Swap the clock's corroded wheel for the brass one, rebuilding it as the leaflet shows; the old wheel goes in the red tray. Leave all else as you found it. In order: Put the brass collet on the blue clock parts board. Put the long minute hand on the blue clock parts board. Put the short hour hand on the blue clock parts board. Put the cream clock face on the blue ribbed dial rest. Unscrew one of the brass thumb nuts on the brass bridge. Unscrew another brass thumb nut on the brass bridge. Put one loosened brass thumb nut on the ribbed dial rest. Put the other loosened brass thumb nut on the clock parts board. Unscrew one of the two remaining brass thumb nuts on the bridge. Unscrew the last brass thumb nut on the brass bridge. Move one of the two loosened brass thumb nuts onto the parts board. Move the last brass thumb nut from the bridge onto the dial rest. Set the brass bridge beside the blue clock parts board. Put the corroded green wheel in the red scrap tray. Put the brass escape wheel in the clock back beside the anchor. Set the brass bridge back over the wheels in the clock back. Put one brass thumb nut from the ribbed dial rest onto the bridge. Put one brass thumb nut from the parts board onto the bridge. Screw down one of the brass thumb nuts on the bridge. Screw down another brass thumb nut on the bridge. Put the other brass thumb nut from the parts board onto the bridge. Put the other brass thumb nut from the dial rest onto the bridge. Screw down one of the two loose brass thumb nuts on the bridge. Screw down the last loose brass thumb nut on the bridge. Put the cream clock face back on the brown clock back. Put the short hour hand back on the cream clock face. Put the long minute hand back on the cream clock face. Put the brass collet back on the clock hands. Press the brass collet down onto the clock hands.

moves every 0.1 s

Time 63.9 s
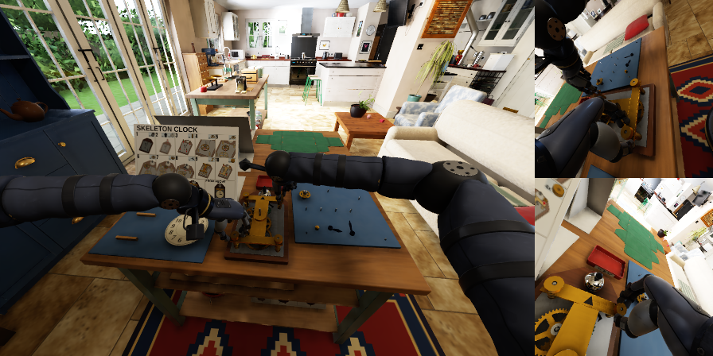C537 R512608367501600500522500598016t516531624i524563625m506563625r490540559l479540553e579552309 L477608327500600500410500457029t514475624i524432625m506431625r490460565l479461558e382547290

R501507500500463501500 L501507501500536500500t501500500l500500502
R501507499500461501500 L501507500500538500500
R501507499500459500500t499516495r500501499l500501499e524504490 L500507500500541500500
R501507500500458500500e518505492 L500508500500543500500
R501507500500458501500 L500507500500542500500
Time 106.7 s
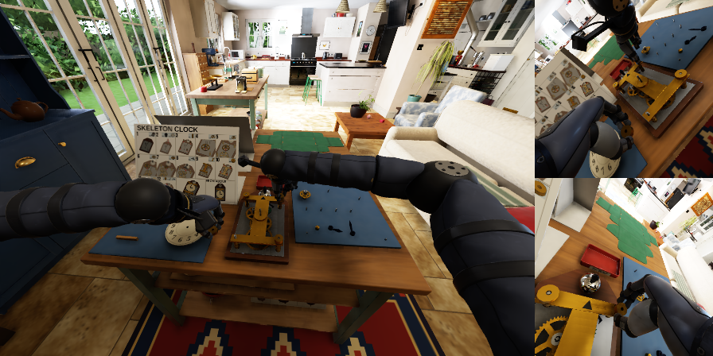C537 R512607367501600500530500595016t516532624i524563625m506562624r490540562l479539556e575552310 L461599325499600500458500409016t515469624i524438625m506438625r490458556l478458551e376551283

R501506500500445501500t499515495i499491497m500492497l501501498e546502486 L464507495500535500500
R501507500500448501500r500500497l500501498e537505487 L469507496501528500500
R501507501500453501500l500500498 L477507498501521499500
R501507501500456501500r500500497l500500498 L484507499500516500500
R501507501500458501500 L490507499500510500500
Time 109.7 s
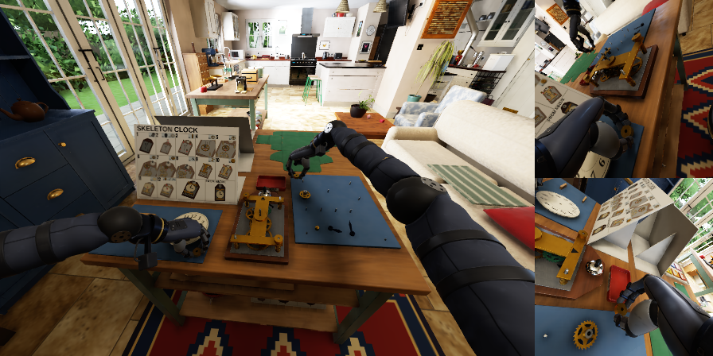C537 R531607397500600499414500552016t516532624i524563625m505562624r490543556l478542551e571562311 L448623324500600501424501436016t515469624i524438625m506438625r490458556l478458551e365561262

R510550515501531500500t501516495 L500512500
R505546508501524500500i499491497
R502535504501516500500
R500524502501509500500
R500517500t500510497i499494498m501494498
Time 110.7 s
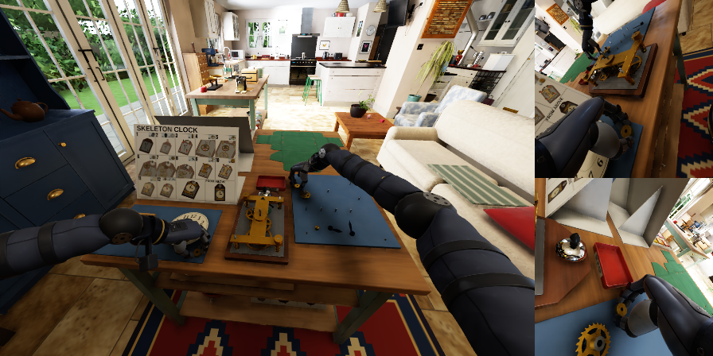C537 R533622400500600500435499576017t515530624i524563625m506562625r490543556l478542551e577570309 L448624324500600501424501436017t515469624i524438626m506437625r490458556l478458551e365561262

Rt500499500i500502500m500502500 Lt500501500i500499500m500499500
Rt500498500i500503500m500503500 Lt500502500i500497500m500497500
Rt500496500i500503500m500504500 Lt500503500i500496500m500496500
Ri500503500 Lt500503500i500496500
Rm500503500r500499502l500499501 Li500497500m500498500r500501502l500501501
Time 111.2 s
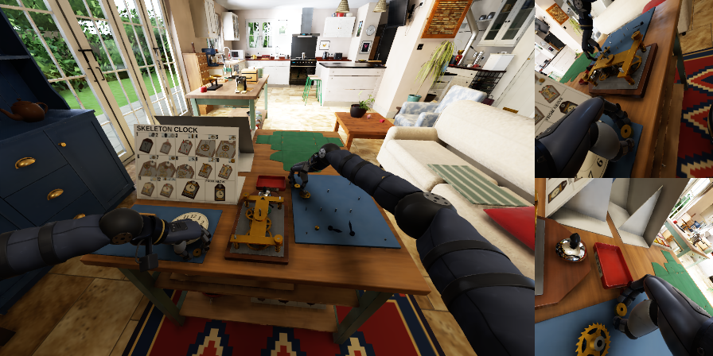C537 R533622400500600501435499576026t515526624i525567625m506567625r490543556l478542551e577570309 L448624324500600501424501435025t514473624i524433626m506433625r490458556l478458551e365561262

Rt500499500r500498506l501498505 Lm500498500r500501504l500501504
Rt500499500i499501500r500499504l500499503 Lt501501500l500501503
Rr500497504l501498505 Lr500501506l501501505
Rr500498504l500499504
L500506500t500501500r500501505l500500503
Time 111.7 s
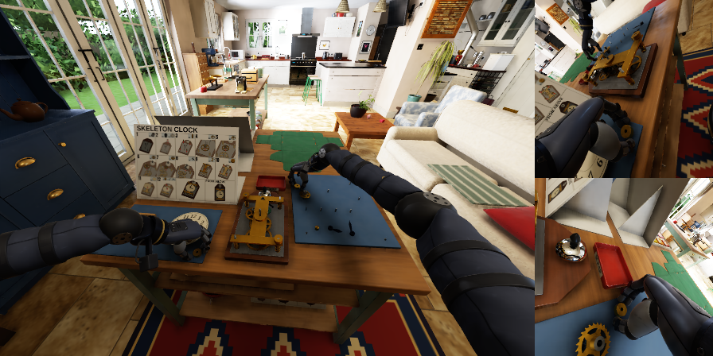C537 R533622400500600501435499576028t515525624i524569625m506568625r490540563l478539558e577570309 L448624324500600501424501436028t515474624i524432626m506431625r490460564l479460557e365561262

R500505500r500500502l500500502 L500504500r500500502l500500502
R500501500r500500502 L500501500r500500502
R500497500 L500498499
R500495500r500501501 L500495499l501500501
R499487496 L502489502
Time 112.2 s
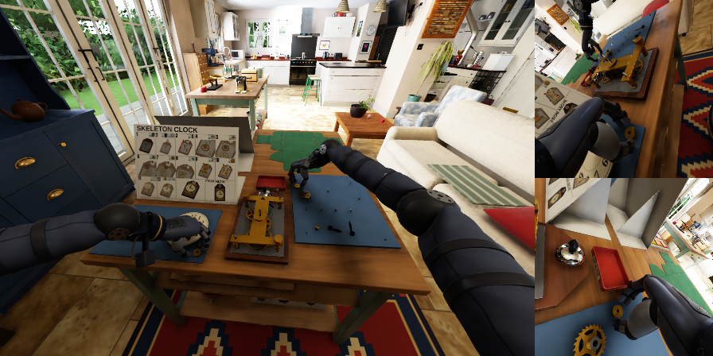C537 R533618400500600500435499576028t515525624i524569625m506568625r490540566l478539559e577568309 L448619323500600501424501435028t515475624i524432626m506431625r490460566l479460559e365560261

R497476489e518480496 L503482505500498501500
R494468479 L507475509500496501500
R491467469 L511470514500495500500e507488517
R488474460499500500500 L515472521500495500500e511485526
R485485453 L519479527500494500500
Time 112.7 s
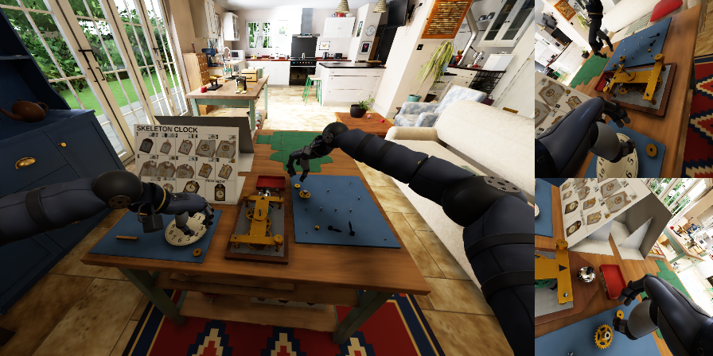C537 R528599385500600501435499576028t515525624i524569625m506568625r490540566l478539559e591556305 L453601331500600501429500430028t515475624i524432626m506431625r490460566l479460559e368555269

R483497448e528487485 L523488532500494500500
R482503446e525488485 L525496535500495500500
R482508445e521490486 L526503536500495500500
R482509445 L526507537500495500500
R482509446 L525508538501495500500
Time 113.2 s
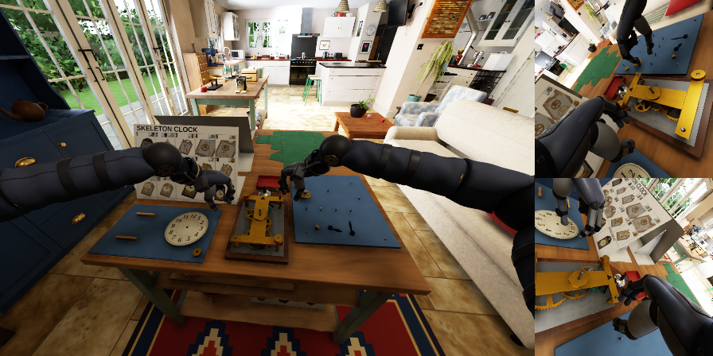C537 R518597356500600501436499576028t515525624i524569625m506568625r490540566l478539559e603551297 L467597350499600500436500423028t515475624i524432626m506431625r490460566l479460559e380550289

R482509446 L525509537501496500500
R482510446e505496496 L525511536501496500500
R482511447e500495499 L524512534501496500500
R485513454e497496501 L520513529501496500500
R488513464 L515513522500497499500
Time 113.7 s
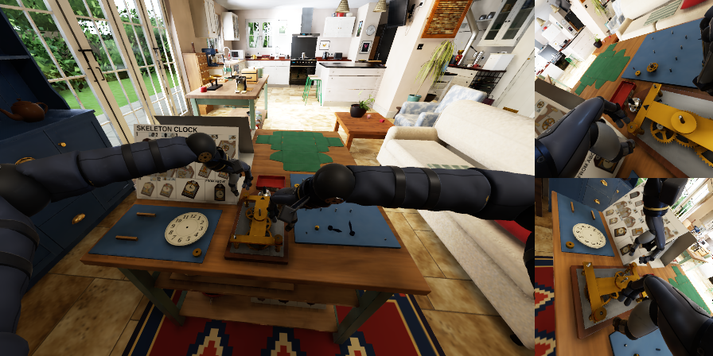C537 R510600329500600501436499576028t515525624i524569625m506568625r490540566l478539559e605549295 L479599368499600500442500419028t515475624i524432626m506431625r490460566l479460559e396550304

R492511476 L509512514501498499500
R496509489 L504509507501499500500
R498507497
hold
R500507500
hold
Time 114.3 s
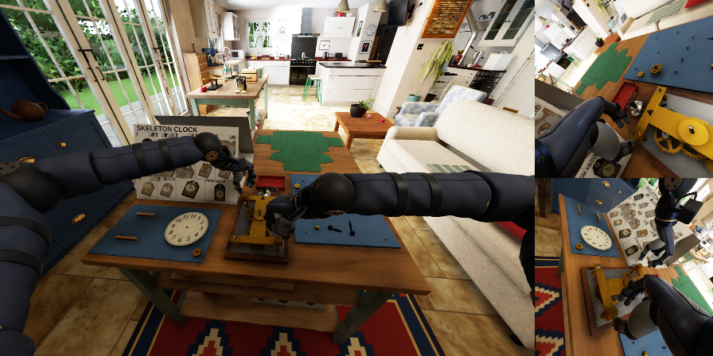C537 R508600325500600500435500576028t515525624i524569625m506568625r490540566l478539559e605549296 L481600370500600501443500418028t515475624i524432626m506431625r490460566l479460559e399550306

hold
R499515499 L501515500
R499522499 L501522500
R499524499 L500524500
R500521500 L500521500
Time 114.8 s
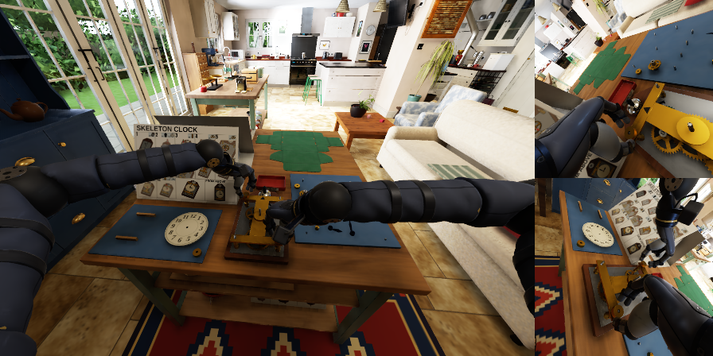C537 R508605325500600500435500576028t515525624i524569625m506568625r490540566l478539559e604552296 L481605370500600501443500418028t515475624i524432626m506431625r490460566l479460559e399553306

R500517500 L500517500
R500513500500501500500 L500513499
L500509500
hold
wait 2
R500507500500499500500t500505500i500496500m500496500
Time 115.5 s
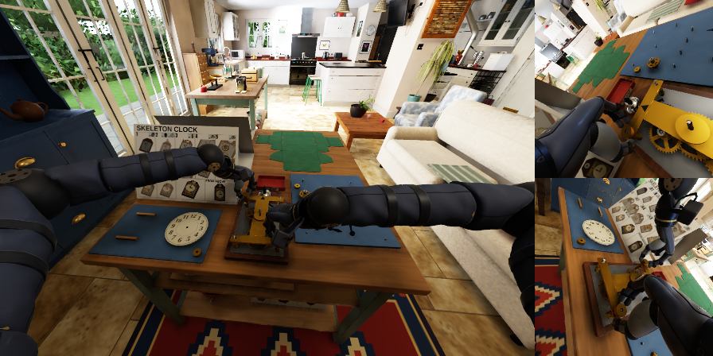C537 R508608325500600500436500577028t515525624i524569625m506568625r490540566l478539559e604554297 L481608371500600501443500418028t515475624i524432626m506431625r490460566l479460559e399554307

L500507500500501500500
R500508500500498500500t500505500i500495500m500496500 L500507500500503500500
R500507500500495500500t500499500i500495500m500496500 L500507500500505500500
R500507500500487500500i500496500m500496500 L500508500500512500500
R500507500500479500500t500506498i500499499m500499499e506495495 L500508500500520500500
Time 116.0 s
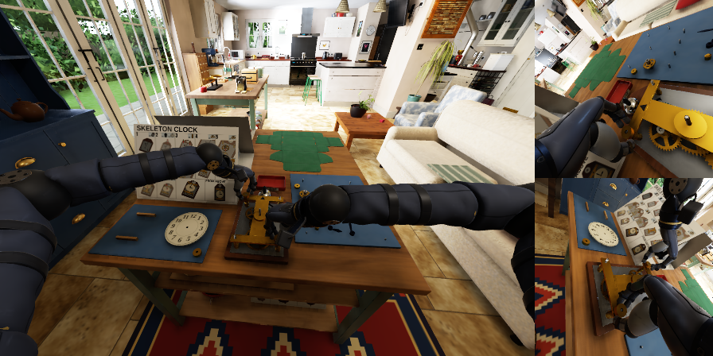C537 R508608325500600500429500570020t515527625i524563626m506563625r490540566l478539559e605554296 L481608371500600501435500424028t515475624i524432626m506431625r490460566l479460559e399555306

R500508500500471500500t501514496i499496498m500497498r500500498l501500498e506491495 L500508500499527500500
R500507499500465500500t501520494i499493497m500494497r500500497e504496497 L500506500500532500500
R500507500500463500500i499492498l501500497e500504500 L500507500500535500500e510522505
R500507501500462501500t500516495m500493497r500500497e495507504 L499507500500537500500
R500507501500460501500r500500497l501500498e490512508 L499508500500538500500
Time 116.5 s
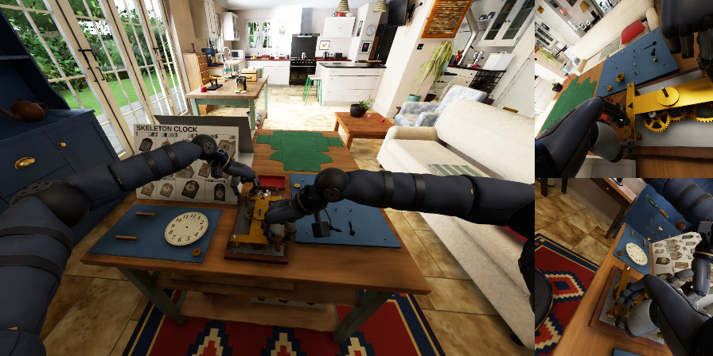C537 R508608325501600500403501523016t516531624i524562625m506562624r490540563l479539556e606553295 L481608371500600500406500466028t515475624i524432626m506431625r490460566l479460559e403563309

R500507500500457500500i498492497r500500497l500500498 L500507501500540500500
R499507500500453500500m500494498r500500497l500500498 L500508500500543500500
R499507500500451500500 L500508500500542500500
R499507500500451500500t499516495r500501497l500501498e462508520 L500508500500536500500
R499507500500451500500e459502519 L500507500500522501500
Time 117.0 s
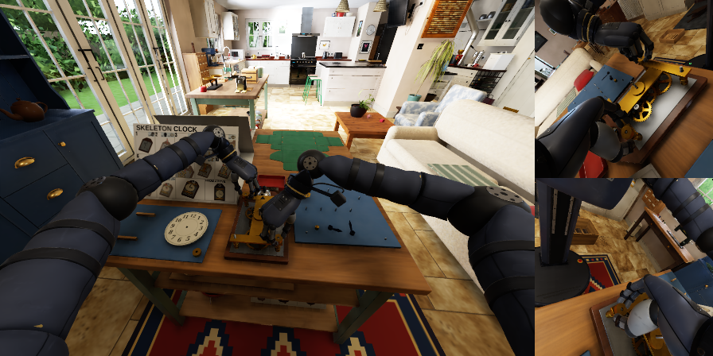C537 R508608325499600500422500437016t517531624i524563625m506562624r491540558l479540553e592561304 L481608370501600500410501543028t515475624i524432626m506431625r490460566l479460559e422565316

R499507500500451499500e457499517
R499507500500455499500t498515495r499501499l500501499 L499507500500502501500
R499506500500461499500 L499507500
R499506500500476499500
R500507499501490499500r500502499l500501499
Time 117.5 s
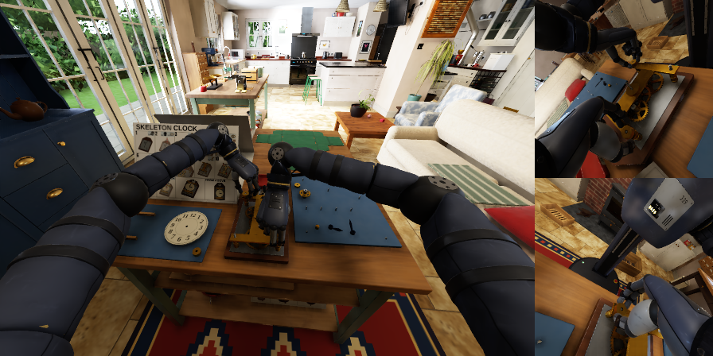C537 R508607325499600499482499402016t517532624i524563625m506562624r490542556l478541551e575561310 L481607371500600500414500550028t515475624i524432626m506431625r490460566l479460559e426564317

R500507499501498499500
hold
Rt498512496i499493498m500495498 Lt500497500i499505500m500503500
Rt499505499i500497499m500498499 L500507500501499500500t500496500i499506500m500505500
R500507500500501500500t500499500i500501500m500501500 L500508500501498500500t500496500i500506499
